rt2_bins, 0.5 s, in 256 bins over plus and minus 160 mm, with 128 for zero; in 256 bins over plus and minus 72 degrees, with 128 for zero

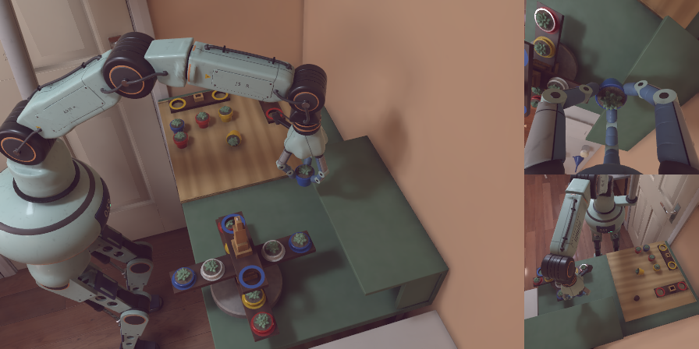R 620 -151 247, 1 1 -100, 99 14 1, 40, tips 0 -29 145, 24 14 145, -24 14 145. Base. Camera 473 -900 1130, 4 65 -76, 99 -11 -4

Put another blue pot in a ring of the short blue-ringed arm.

0 89 41 127 128 128 128 210 128 128 128 128 128 128 128 128 128 128 128 128
